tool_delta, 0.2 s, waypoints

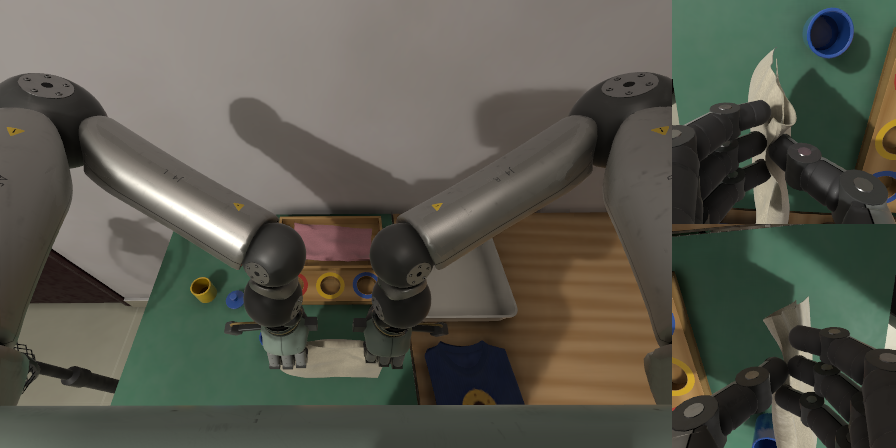R 84 621 154, -1 100 0, 0 0 -100, 0, tips 0 -6 144, 23 12 145, 0 10 147, -23 -1 145. L -85 621 157, -1 100 0, -1 0 100, 0, tips 0 -2 142, 23 -18 146, 0 -19 146, -23 -15 145. Base. Camera 802, 0 82 58, 100 0 0

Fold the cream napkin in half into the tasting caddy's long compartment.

R497452499500500499500t500505498i500500500m500493497r500500500 L503547500500500500500t500498499i500500500m500503499r500500500
